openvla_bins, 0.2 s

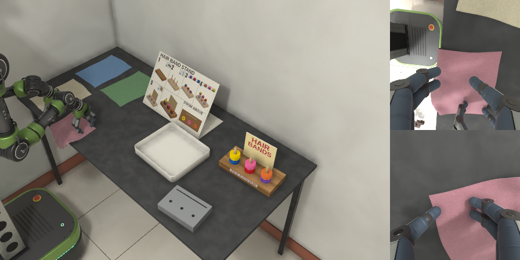R -556 -14 2079, 0 73 68, -75 45 -48, 46, tips 0 -32 146, 12 31 147, -12 31 146. L -695 -77 2063, 0 73 68, 67 -51 54, 46, tips 0 32 146, 12 -31 147, -12 -31 147. Base. Camera 2214, 0 -73 -69

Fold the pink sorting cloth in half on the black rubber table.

128 128 128 128 128 128 101 128 128 128 128 128 128 128 128 128 135 119 142 129 125 126 94 128 128 128 128 128 128 128 128 128 128 128 128
